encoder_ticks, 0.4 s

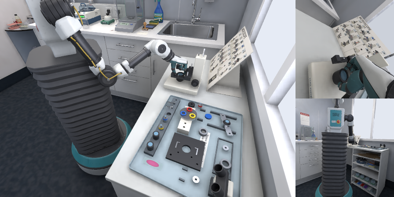R joints 18 9 99 -4 -70 3, 550 -322 900, 14 -18 -97, 98 -9 16, 25, tips 14 19 124, 15 73 125, 6 45 63, -10 43 56, -22 42 51. Torso joints 373. Base. Camera 53 -960 1382, 31 70 -65, 91 -42 -3
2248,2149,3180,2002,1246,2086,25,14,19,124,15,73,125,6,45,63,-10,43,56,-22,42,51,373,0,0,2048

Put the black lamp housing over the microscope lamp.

2242,2147,3169,1999,1264,2088,10,15,40,119,17,54,120,6,45,63,-10,43,56,-22,42,51,374,0,0,2048
